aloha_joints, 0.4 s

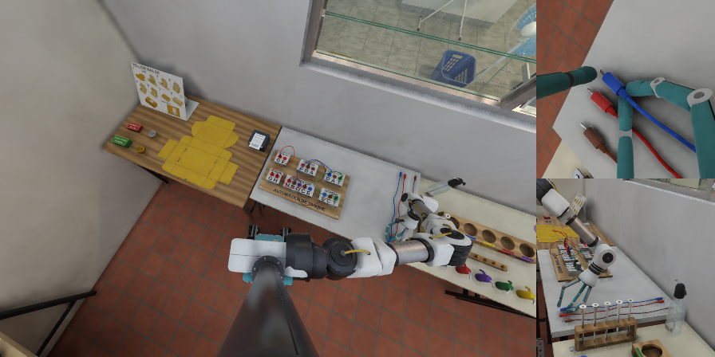R joints 75 83 -124 72 107 -78 1, 143 -706 17, -54 18 -83, 78 -26 -56, 23, tips 0 -40 200, 6 3 200, -6 3 200. Torso joints 461. Base. Camera 31 -10 1158, 36 3 -93, 8 -100 -1
[1.318, 1.450, -2.165, 1.253, 1.872, -1.360, 0.009, 0.13, 0.000, -0.040, 0.200, 0.006, 0.003, 0.200, -0.006, 0.003, 0.200, 0.461, 0.000, 0.000, 0.000]

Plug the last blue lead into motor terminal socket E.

[1.225, 1.274, -2.186, 1.016, 2.001, -1.477, -0.087, 0.13, 0.000, -0.041, 0.200, 0.005, 0.003, 0.199, -0.006, 0.003, 0.199, 0.461, 0.000, 0.000, 0.000]
